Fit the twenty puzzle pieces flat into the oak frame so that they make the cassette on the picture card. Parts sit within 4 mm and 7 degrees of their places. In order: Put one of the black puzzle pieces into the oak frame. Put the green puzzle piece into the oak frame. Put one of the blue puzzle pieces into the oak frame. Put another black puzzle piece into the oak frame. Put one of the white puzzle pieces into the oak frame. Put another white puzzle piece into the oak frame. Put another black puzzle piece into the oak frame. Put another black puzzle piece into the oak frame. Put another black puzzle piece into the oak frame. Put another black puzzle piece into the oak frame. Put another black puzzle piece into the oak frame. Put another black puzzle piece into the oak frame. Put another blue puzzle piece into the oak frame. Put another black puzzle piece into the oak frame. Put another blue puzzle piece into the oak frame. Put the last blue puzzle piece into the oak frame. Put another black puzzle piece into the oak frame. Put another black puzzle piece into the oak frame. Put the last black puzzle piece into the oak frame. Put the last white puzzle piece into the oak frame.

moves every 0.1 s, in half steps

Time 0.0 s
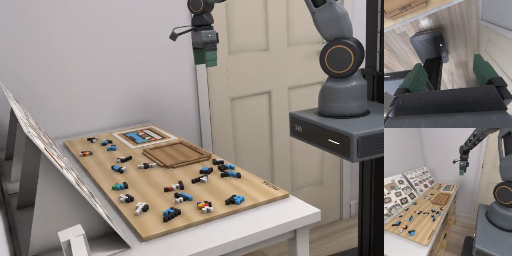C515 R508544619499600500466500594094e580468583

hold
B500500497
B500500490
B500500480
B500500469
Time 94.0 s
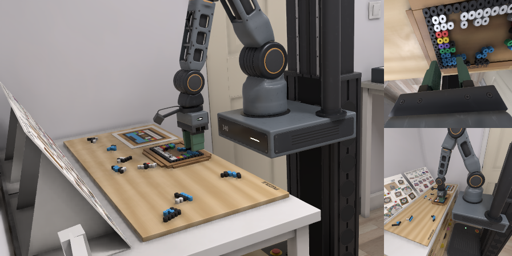C515 R493597559499600499450500587033e523469575

R409490550500452500500
R395496559500446500500
R392500559500444500500
R392500559501444501500
R392500559501444501500
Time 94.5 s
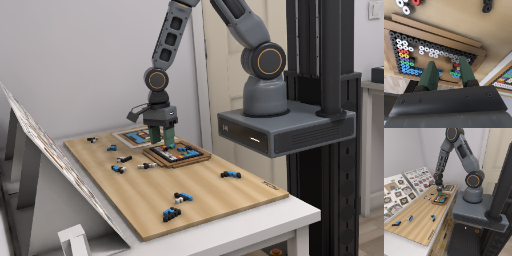C515 R467596573500600499417501555043e511474583

R394500560501444501500
R392502559501444501500
R391502560501444501500
R392502559501444501500
R401504556501448501500
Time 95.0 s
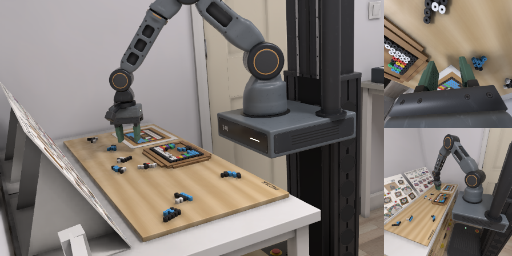C515 R442596587500600499401500513043e497484590

R415510548501454501500
R438518534501466501500
R460524520500480500500
R482518510
R494508503501498501500
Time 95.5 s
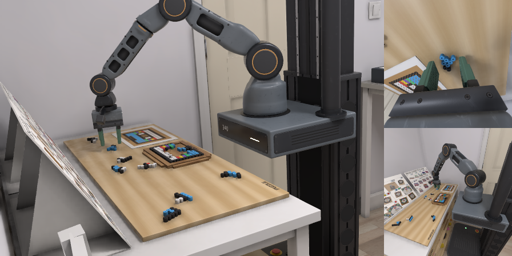C515 R425600597500600499402500482043e489495594

hold
hold
hold
R500512500
R499522499500500500483
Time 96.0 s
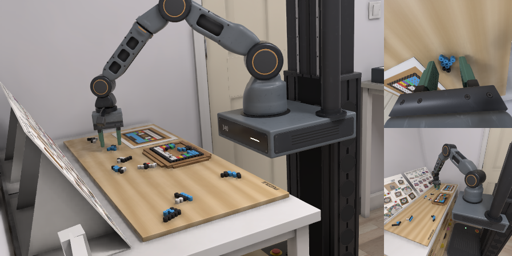C515 R425601597499600500402499482043e489495594

R499520499
hold
hold
hold
hold
R500498500
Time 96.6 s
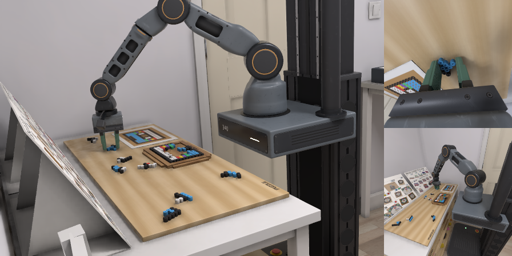C515 R425603596499600500402499482031e488496594

R500484500500500500494
R503470500
R513468499500512500500
R527476496499528499500
R551482489499552499500
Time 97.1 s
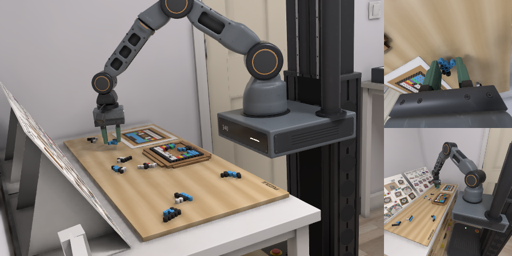C515 R427597596499600500400499491031e491492594

R572488482500576500500
R586494479500588500500
R588498481500590500500
R588500481499590499500
R586500479499590499500
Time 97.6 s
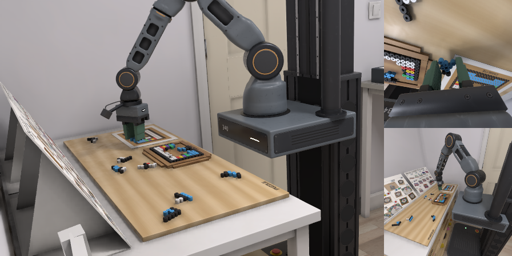C515 R446596592499600500416499555031e502480591

R585500481499590499500
R585500481501590499500
R588500481501590499500
R586500479499590499500
R578502482499582499500
